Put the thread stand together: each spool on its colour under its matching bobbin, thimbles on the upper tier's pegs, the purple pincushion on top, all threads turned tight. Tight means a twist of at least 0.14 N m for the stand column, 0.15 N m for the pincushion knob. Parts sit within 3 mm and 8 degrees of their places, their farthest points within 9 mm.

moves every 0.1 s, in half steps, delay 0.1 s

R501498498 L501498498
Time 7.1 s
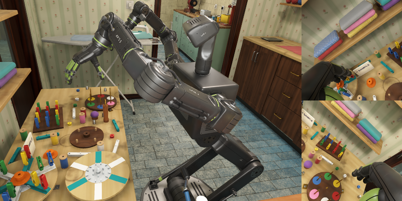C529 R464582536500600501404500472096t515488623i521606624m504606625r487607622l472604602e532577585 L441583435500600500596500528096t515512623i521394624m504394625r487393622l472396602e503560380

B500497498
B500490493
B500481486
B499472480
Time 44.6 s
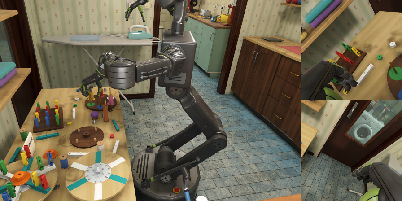C529 R476559637500600500400500508096t515488623i521606624m504606625r487607622l472604602e557555659 L432630486500600501600500495043t515482624i523425626m507424625r490460566l479461560e482571412

L532498403500496500500
L530498402500496500500
L530498402498496499500
L529498404498496499500
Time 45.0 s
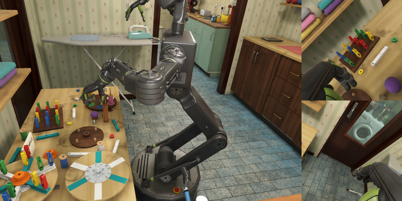C529 R476559637500600500400500508096t515488623i521606624m504606625r487607622l472604602e557555659 L438630467499600501600501498043t515482624i523425626m507424625r490460566l479461560e501575402

L529498404500496500500
L530498402500496500500
L530498402498496499500
L529500406498496499500e597526508
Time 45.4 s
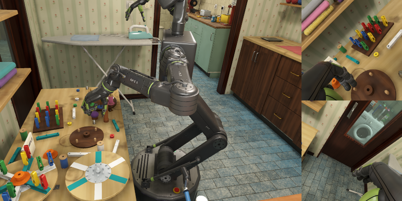C529 R477559636500600501400500508096t515488623i521606624m504606625r487607622l472604602e557555659 L446630443499600500600501501043t515482624i523425626m507424625r490460566l479461560e533582398

L527512412500494500500e582524514
L523526421501492498500e567518513
L519546441499492497500
L510556459498492499500
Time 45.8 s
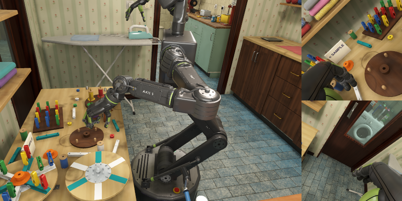C529 R477559636500600501400500508096t515488623i521606624m504606625r487607622l472604602e557555659 L452634427500600501600500506043t515482624i523425626m507424625r490460566l479461560e545586400

L505552479500492500500
L501538492500494500500
L498520499
hold
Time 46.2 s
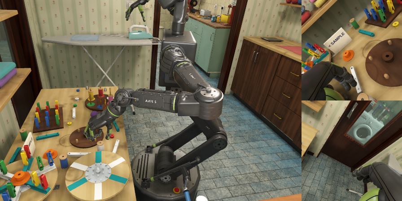C529 R477559636500600501400500508096t515488623i521606624m504606625r487607622l472604602e557555659 L453644423500600500599500511043t515482624i523425626m507424625r490460566l479461560e548585401

hold
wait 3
L495500502
hold
hold
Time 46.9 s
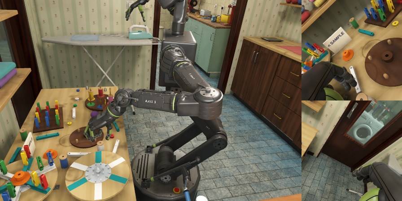C529 R477559636500600501400500508096t515488623i521606624m504606625r487607622l472604602e557555659 L453644423500600500599500510043t515482624i523425626m507424625r490460566l479461560e548585401

hold
L498514499
L496530499e496506499
L498536499
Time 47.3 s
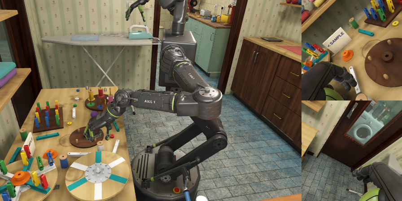C529 R477559636500600501400500508096t515488623i521606624m504606625r487607622l472604602e557555659 L452647423500600500599500510043t515482624i523425626m507424625r490460566l479461560e547586401

L497534501t500494500i500507500m500505500
L497528501t500488500i500512500m500511500
L498518499m500511500
L500510500t500496500m500505500
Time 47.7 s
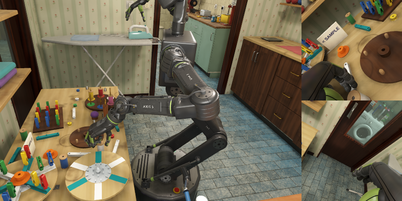C529 R477559636500600501400500508096t515488623i521606624m504606625r487607622l472604602e557555659 L452653423500600500599500510028t515475625i523433626m507431625r490460566l479461560e545586400

hold
Lt501496499i500504499m500500499l500500499
Lt501491498i499505499m499503499r500500497l500500497
Lt501488497i499506498m499504499
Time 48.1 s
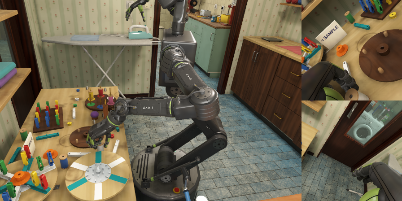C529 R477559636500600501400500508096t515488623i521606624m504606625r487607622l472604602e557555659 L452654423500600500599500510023t515473625i524435626m507435625r490460566l479461559e545586400

Lr500500497
Lt501489497i499508498m500504499r500500497l501499498
Ll501499498
L497496501i499509498r500500497l501499498
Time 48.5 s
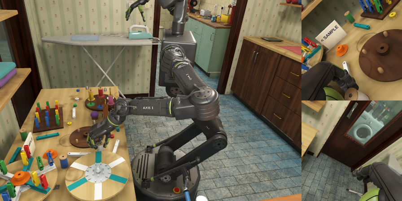C529 R477559636500600501400500508096t515488623i521606624m504606625r487607622l472604602e557555659 L452654423500600500599500510020t515471624i524435626m506436624r490460562l479460556e545586400

L497482501t501493498i499507498m500502499r500500497l500500498
L497464503l500500498
L492442512r500499497l500500498
L487426525t502492499m500501500l500499498e490504499
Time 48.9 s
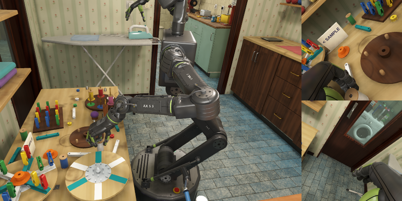C529 R477559636500600501400500508096t515488623i521606624m504606625r487607622l472604602e557555659 L452650424500600500599500510021t514472624i524436626m506437624r490460559l479460554e546585400

L474428550500502500500
L462442572500504500500
L458462585500506500500t502491498r499499499
L455480592500506500500
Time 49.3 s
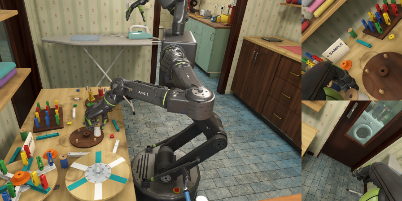C529 R477559636500600501400500508096t515488623i521606624m504606625r487607622l472604602e557554659 L446635436499600500600501508021t515472625i524436626m506436625r491459557l479459552e533583398

L456488597501506498500m500502499r499499499l500500499
L460490596500506500500r500499499
L466488598500506500500
L471488600500504500500e385462532
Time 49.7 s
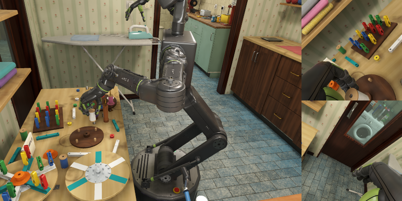C529 R476559636500600501400500508096t515488623i521606624m504606625r487607622l472604602e557555659 L437632457500600500600500504021t515472624i524436626m506437624r490458556l478459551e507576400

L477488602500504500500
L483486604502506501500
L489488604502506501500t501490497i499507498m500502499
L496488602500506500500
